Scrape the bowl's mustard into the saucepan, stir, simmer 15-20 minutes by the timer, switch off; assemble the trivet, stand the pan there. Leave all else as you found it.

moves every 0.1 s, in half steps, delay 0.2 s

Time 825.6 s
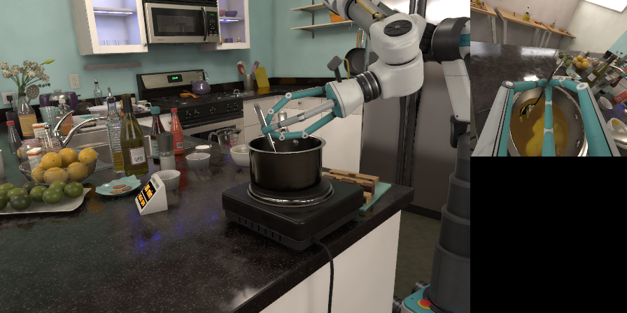C516 R517538428409541503508510599000t500492698i503502698m497502699e575460501

R509496571543498494500
R485494571541498510500
R466492561536498524500
R450490537525498535500
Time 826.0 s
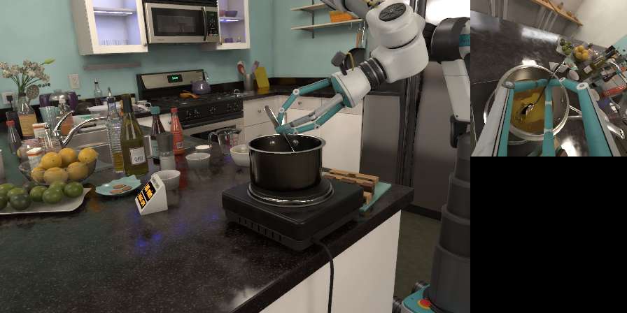C516 R521539438414549511507490599000t500492698i503502698m496502699e574456506

R445490507510498539500
R448490477494498542500
R458492456480496538500
R473494447467496529500
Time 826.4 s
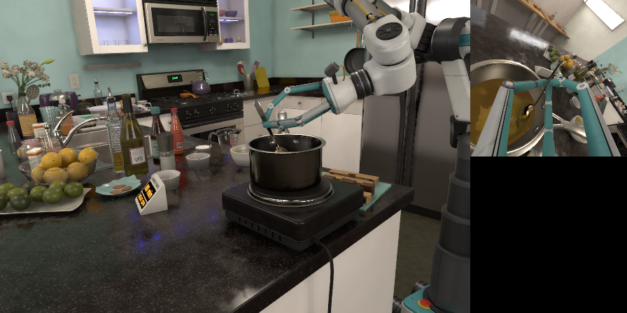C516 R513537444406531515508479597000t500492698i503502698m497502699e575458501

R488496442460496516500
R504498440458496498500
R518502439461496484500
R535502447469496471500e493496513
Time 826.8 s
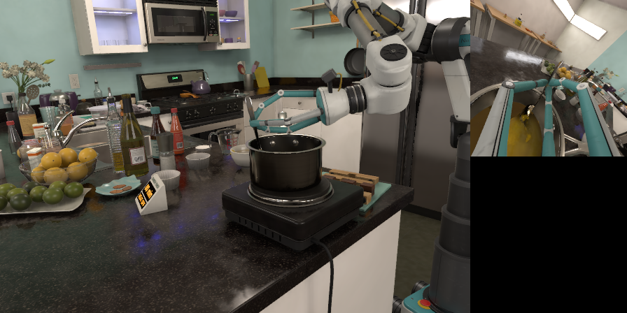C516 R508536435402519509509497600000t500492698i503502698m497502699e576463497

R552504461481496464500
R565502488496496459500
R569502517510496461500
R556500546525496466500
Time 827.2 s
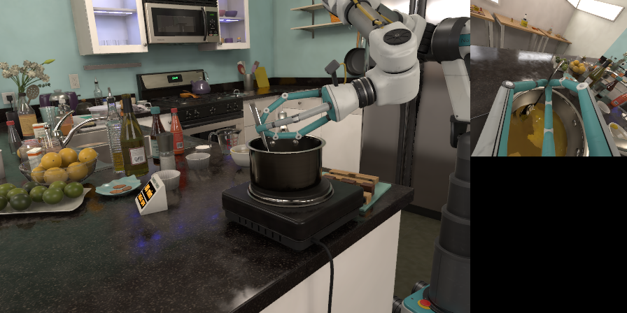C516 R513538427406535504508512599000t500492698i503502698m497502699e575462499

R538500562537496475500
R513498572543498492500
R493494572544498506500
R472494560536498522500
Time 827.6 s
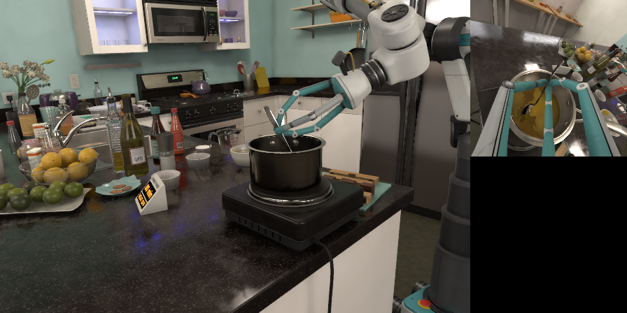C516 R522539434414550507507497600000t500492698i503502698m497502699e574457506

R456490542527498531500
R444490513512498539500
R443488484498498542500
R455492463486496539500
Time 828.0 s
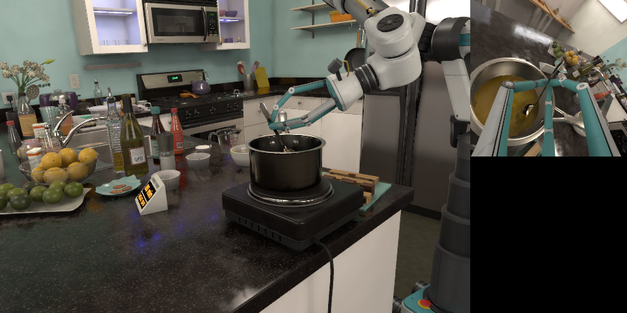C516 R516538444409538515507478597000t500492698i503502698m497502699e575457504

R470494459479496532500
R485494468482496520500
hold
hold
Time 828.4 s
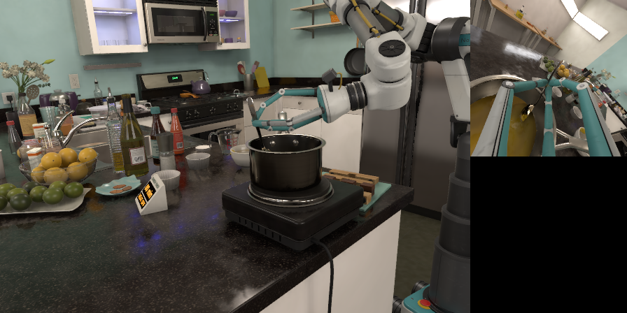C516 R508536439403519512509487599000t500492698i503502698m497502699e576462497

R504498498498500502500
R504498498
hold
hold
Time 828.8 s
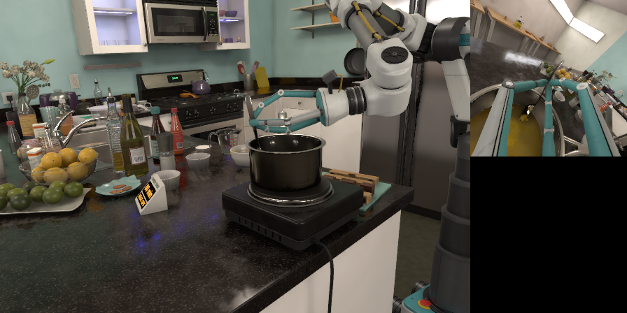C516 R508535438402517511509491599000t500492698i503502698m497502699e576463497

hold
hold
hold
hold
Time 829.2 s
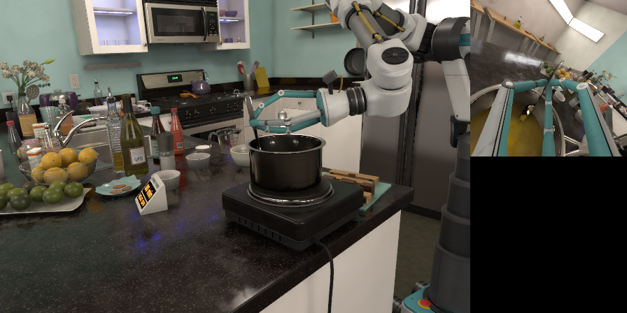C516 R508535438402517511509491599000t500492698i503502698m497502699e576463497

hold
hold
hold
R507498491495500493500
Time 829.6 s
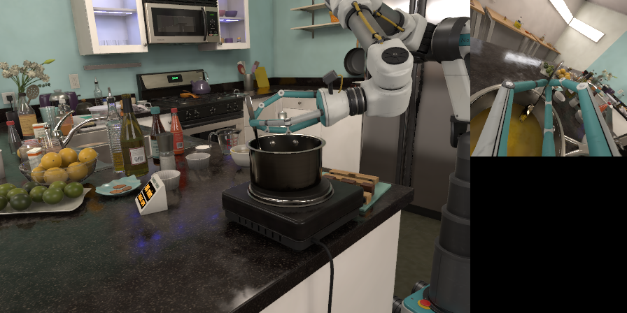C516 R508535438402517511509491599000t500492698i503502698m497502699e576463497

R516500481488498483500
R535502475485498468500
R555502477488498457500
R569504493497498449500
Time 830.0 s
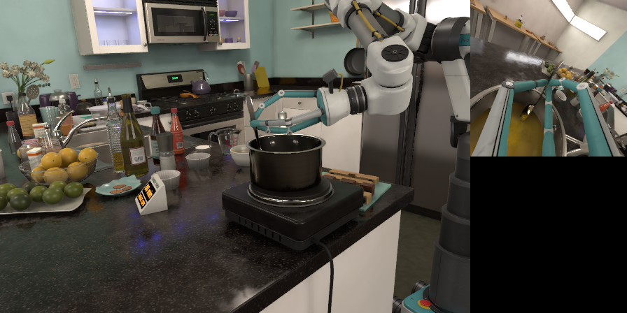C516 R509536436403522510508494599000t500492698i503502698m497502699e575462499

R571506513509498453500
R545502529517500472500
R511498533520500496500
R470492515512500523500
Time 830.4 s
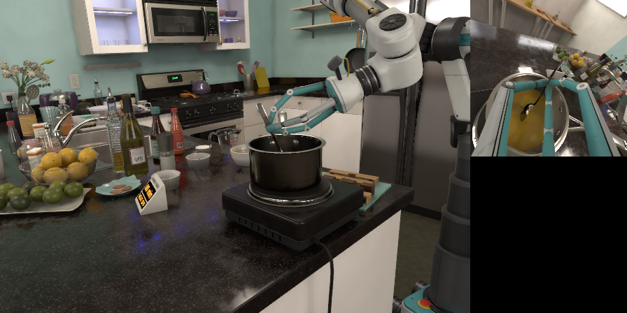C516 R519539435412546509506493600000t500492698i503502698m497502699e573458506

R442490492498500542500
R437490468481500546500
R448494455470500539500
R476496453470498519500
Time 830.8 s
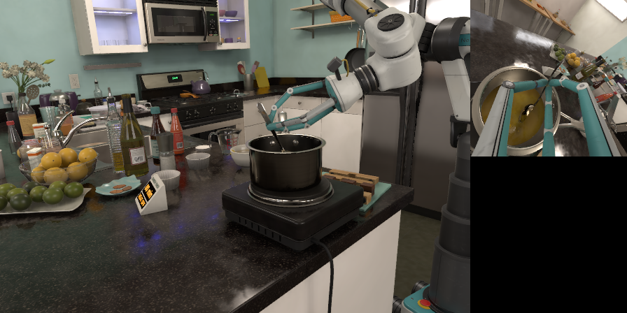C516 R514538438407536511507489599000t500492698i503502698m497502699e574460501

R506498464478498498500
R535498495498498478500e496484520
R553500531519498466500e494466540
R552500563537498468500e496460542
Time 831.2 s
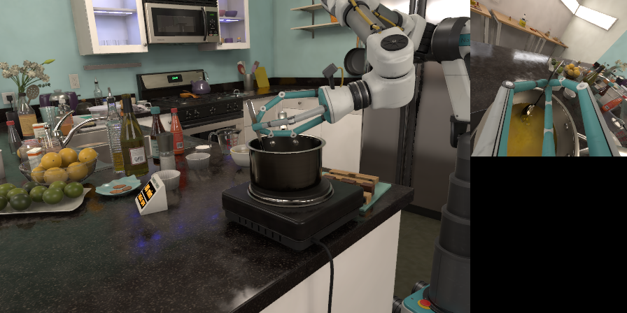C516 R509537431404528506508504600000t500492698i503502698m497502699e575463499

R538498580546500478500
R510498565539500496500
R487496535523500510500
R474494483494500520500
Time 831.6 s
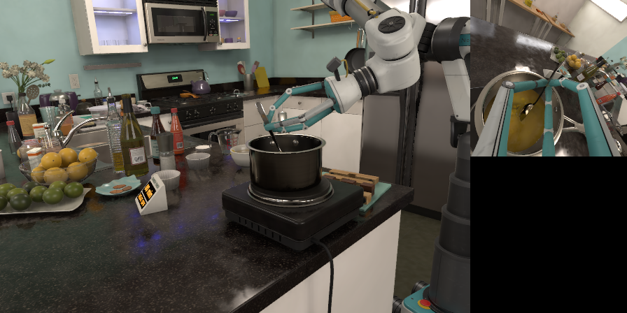C516 R517538441409541512506484599000t500492698i503502698m496502699e574456505

R473492443470500519500
R488496414453500511500
R505500408448500499500
R523504432461500486500
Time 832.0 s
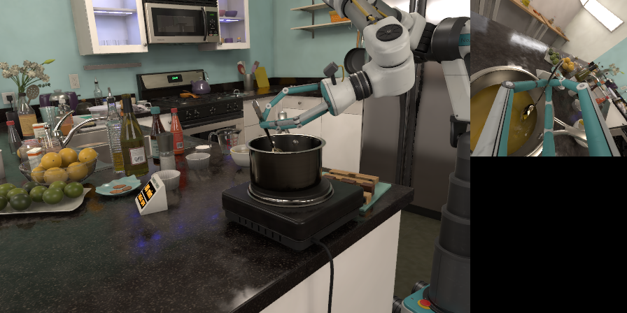C516 R513537438406533511507488599000t500492698i503502698m497502699e575460501

R535502467482498480500
R528498517510498485500
R510492557533498495500
R483492575545498512500
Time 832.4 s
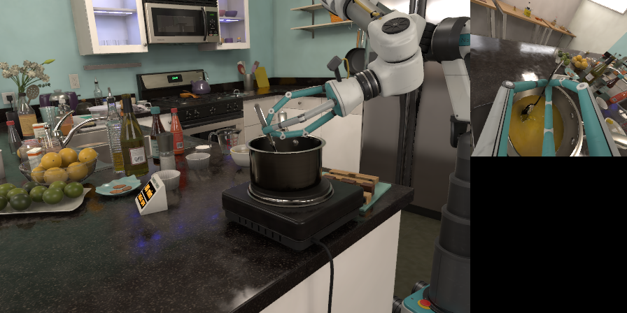C516 R516539428409541504507506600000t500492698i503502698m497502699e574461501

R463492571546500525500
R460492540529500531500
R471492505509500529500
R492494475487500513500
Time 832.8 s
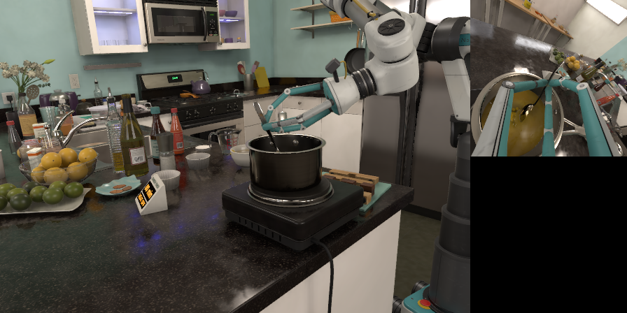C516 R512537439406533512507485599000t500492698i503502698m497502699e575459502

R514498459473500493500
R543502454467500471500
R564508460472500457500
R566506482486498456500
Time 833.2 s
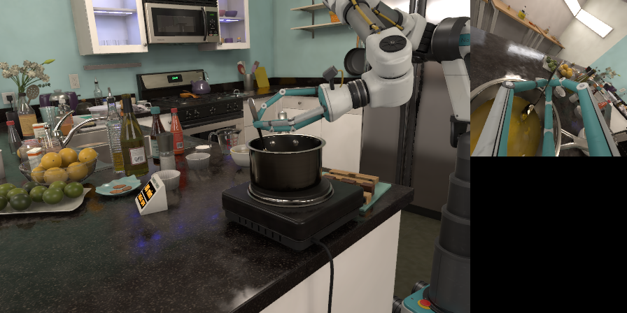C516 R511537436405528510508491599000t500492698i503502698m497502699e575461500

R552504507503498468500
R511496527517498494500
R472492535522500518500
R445488523516500540500
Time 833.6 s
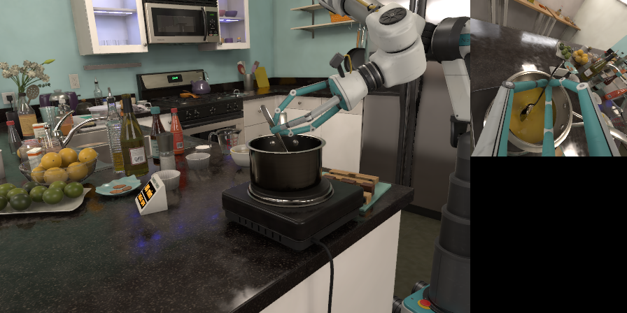C516 R520539434413549507506496600000t500492698i503502698m497502699e573459505

R437488504505500551500e517522449
R447490485493500546500
R462494476484498537500
R480496480486498521500
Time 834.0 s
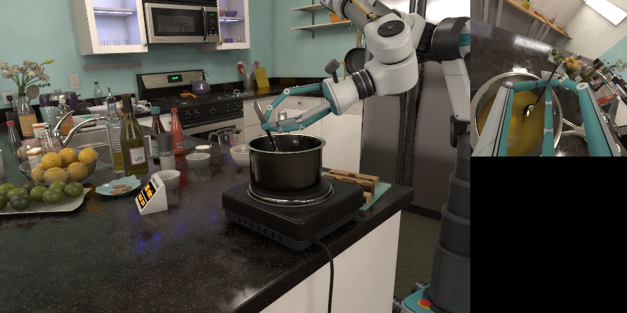C516 R511537437405530510508490599000t500492698i503502698m497502699e575461499

hold
hold
hold
hold
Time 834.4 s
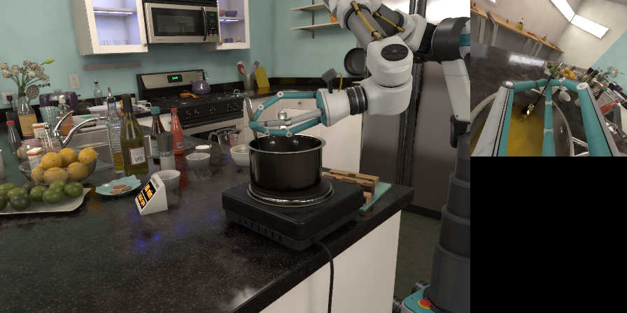C516 R507536434402519508508498600000t500492698i503502698m497502699e576464497

hold
R504496500
hold
hold
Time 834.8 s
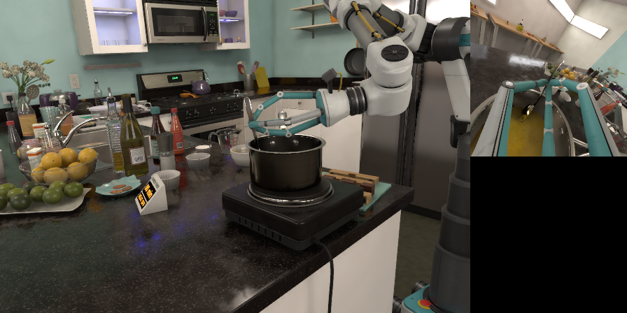C516 R507536434402519508508498600000t500492698i503502698m497502699e576464497

hold
hold
hold
hold
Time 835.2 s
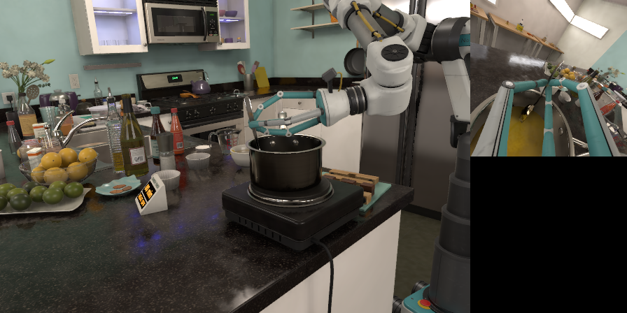C516 R507536434402519508508498600000t500492698i503502698m497502699e575463497

hold
R511500475487498491500
R522502456476498480500
R551506455476498461500
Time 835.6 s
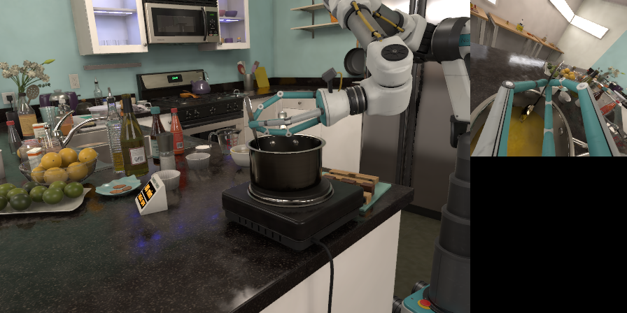C516 R507536434402519508508498600000t500492698i503502698m497502699e575463497

R575508475489498451500
R577504516511496451500
R563500554532496461500
R524496579546496484500
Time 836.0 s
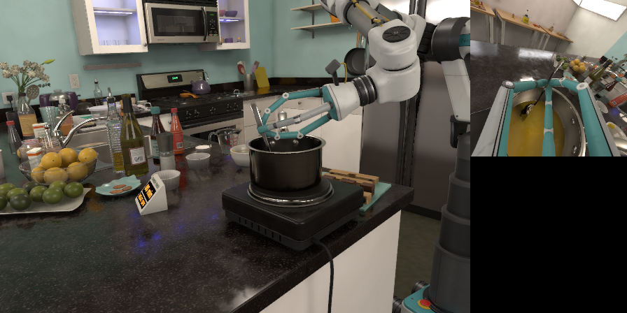C516 R515539428408539504508507599000t500492698i503502698m497502699e574461502

R490494581548498507500
R456490554535498530500
R440488516516500544500
R446490477492498543500
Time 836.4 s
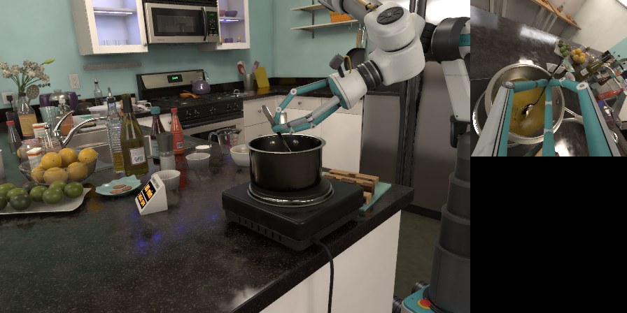C516 R518539441411544512505484599000t500492698i503502698m497502699e573458506

R463492452473498533500
R486494438460498514500
R510498439460498494500
R535502453470498475500
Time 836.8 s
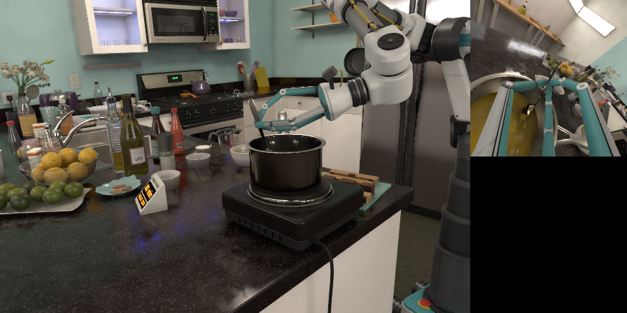C516 R509536437404525511508489599000t500492698i503502698m497502699e575462499

R553502477487498465500
R555502511508498465500
R544500539523498472500
R519496556531498489500
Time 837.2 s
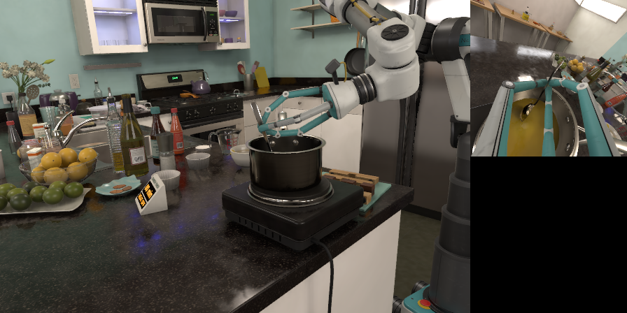C516 R514538430408538506507503600000t500492698i503502698m497502699e573461502

R494494558534500505500
R470494537524500520500e510496485
R459492510513500531500
R461492484497500532500
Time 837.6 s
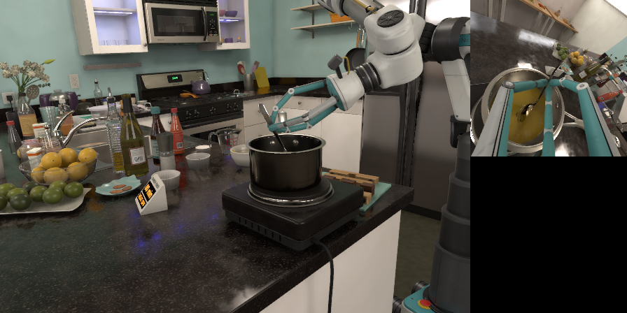C516 R517538439410542511506487599000t500492698i503502698m497502699e573459505

R473492469483500526500
R488496457473498511500
R505498452468498497500
R526502458474498481500
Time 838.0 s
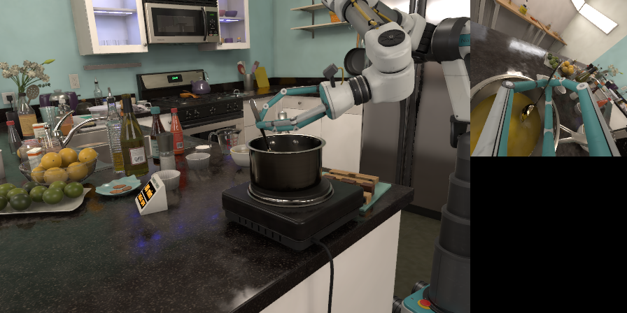C516 R510536437404527511508489599000t500492698i503502698m497502699e575461500

R545502474483498472500
R552502501501498468500
R547500529517498472500
R527498553532498485500
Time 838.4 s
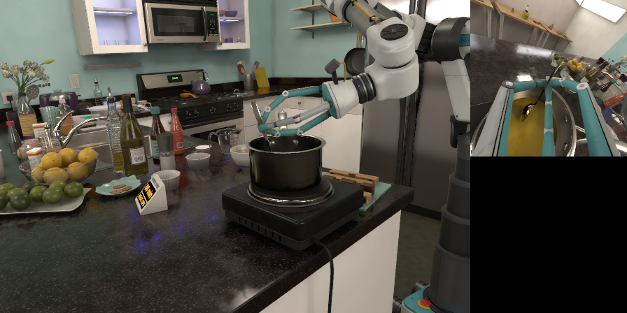C516 R514538431407538506507502600000t500492698i503502698m497502699e574461502

R502496562536498500500
R473494550532500519500
R453492524519500534500
R451492489498500540500
